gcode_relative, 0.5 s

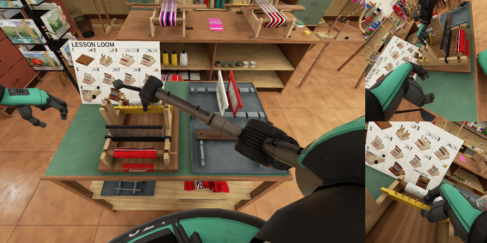R 583 -48 919, 9 25 -97, 93 -37 -1, 9, tips 14 34 124, 23 58 125, 6 58 125, -10 43 56, -22 42 51. L 543 256 1007, 0 0 -100, -32 95 0, 44, tips 15 -17 124, 24 -76 125, 6 -77 125, -10 -40 66, -21 -39 60. Base. Head -20 51. Camera 81 -26 1427, 58 -22 -79, -35 -94 1

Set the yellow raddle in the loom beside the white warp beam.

T1 G91 G1 X0.4 Y-0.7 Z-5.2 A0.1 B0.3 C0.0 S0.0
T2 G91 G1 X0.0 Y0.0 Z0.0 A0.0 B0.0 C0.0 S44.8
